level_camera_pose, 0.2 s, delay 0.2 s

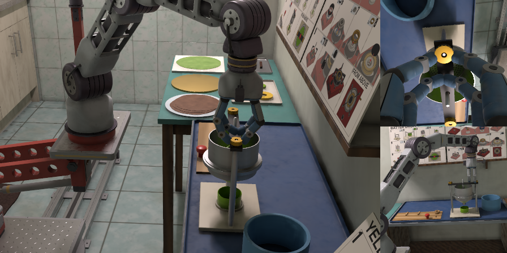R 110 434 894, 0 100 1, -99 0 11, 16, tips 18 -15 146, 18 17 147, -18 5 142, -18 -5 142. Camera 675, 1 42 91, 100 -2 0
R528608474500600501401500511016t500500500i500500500m500500500r500500500

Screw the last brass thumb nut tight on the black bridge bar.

R527608473500600501401500513016t500499500i500501501r500499501
